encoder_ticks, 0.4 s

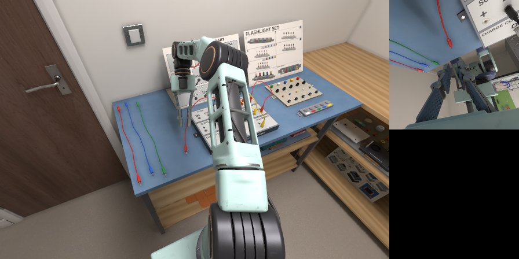R joints 25 66 28 54 -14 107 19, 498 -79 123, -64 24 -73, -34 -94 -1, 18. Torso joints 370. Base. Camera -7 103 683, 60 -27 -75, -41 -91 0
2332,2800,2371,2658,1888,3265,2262,18,370,0,0,2048

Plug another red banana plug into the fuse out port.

2310,2871,2352,2593,1881,3275,2255,18,370,0,0,2048
